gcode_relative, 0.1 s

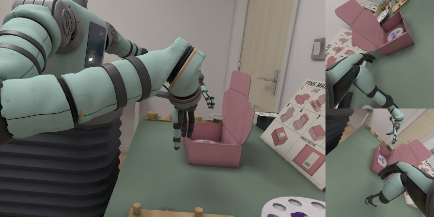R 374 -266 934, 3 7 -100, 34 94 7, 59, tips 12 3 105, 18 75 106, 4 76 106. L 491 267 908, 2 -4 -100, -53 85 -4, 81, tips 13 28 92, 18 -106 93, 3 -107 94. Base. Camera 324 -799 1117, 0 98 -21, 100 1 8

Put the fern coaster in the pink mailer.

T1 G91 G1 X0.0 Y0.0 Z0.0 A0.0 B0.0 C0.0 S59.4
T2 G91 G1 X9.9 Y19.9 Z-2.4 A0.1 B-0.1 C2.5 S80.6
